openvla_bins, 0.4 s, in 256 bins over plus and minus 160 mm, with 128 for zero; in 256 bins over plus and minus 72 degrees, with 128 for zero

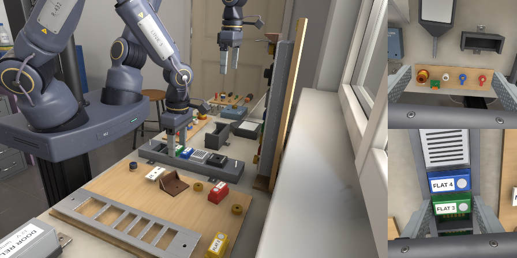R -50 58 752, -3 92 40, -43 34 -83, 56. L 122 -214 862, -3 92 40, -43 35 -83, 110. Base. Camera 1149, 3 -92 -40

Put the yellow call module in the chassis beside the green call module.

134 98 99 129 113 121 136 128 128 128 128 128 128 255 128 128 128
